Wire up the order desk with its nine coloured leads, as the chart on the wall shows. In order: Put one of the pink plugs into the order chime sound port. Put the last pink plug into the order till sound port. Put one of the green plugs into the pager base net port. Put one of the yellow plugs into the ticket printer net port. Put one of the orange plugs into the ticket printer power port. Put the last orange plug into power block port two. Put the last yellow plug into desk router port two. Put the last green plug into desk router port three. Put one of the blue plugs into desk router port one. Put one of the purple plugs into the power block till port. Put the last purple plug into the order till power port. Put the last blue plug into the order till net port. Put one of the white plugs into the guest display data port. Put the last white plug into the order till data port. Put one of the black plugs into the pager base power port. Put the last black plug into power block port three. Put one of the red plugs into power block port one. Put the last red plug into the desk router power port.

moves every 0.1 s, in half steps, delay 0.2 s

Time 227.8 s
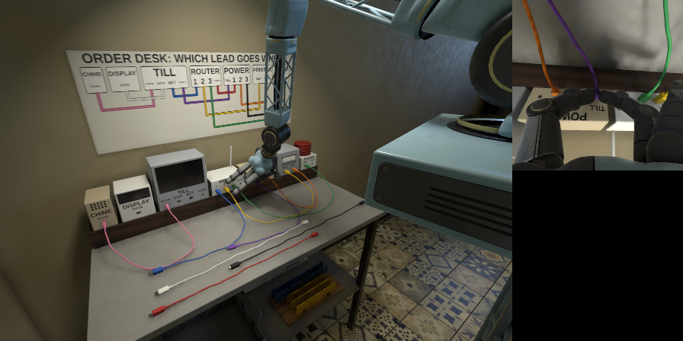C524 R496616487472588539416497446005t500484660i530625657m500512661r470628654e524445428

hold
R498500503
R493498512
R486496520
R486496520
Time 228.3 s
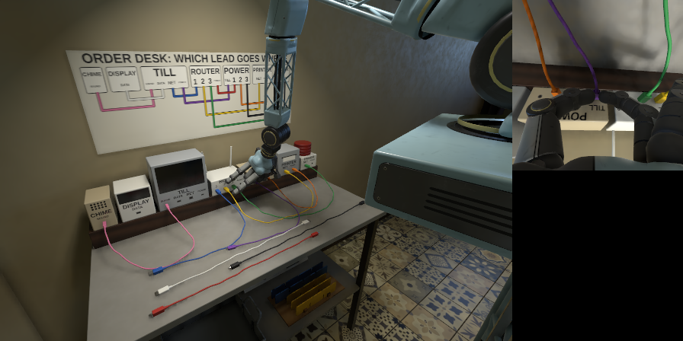C524 R496616487472588538416498446005t500484660i530625657m500512661r470628654e524445428

hold
hold
R499502497
R511504476
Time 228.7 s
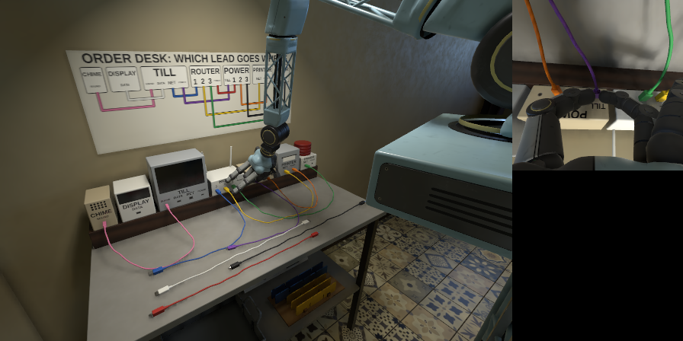C524 R495615487473588538416498446005t500484659i530625657m500512661r470628654e524444428

R531510446
R545512425500498500500
R547518418501494503500
R545528422500492504500
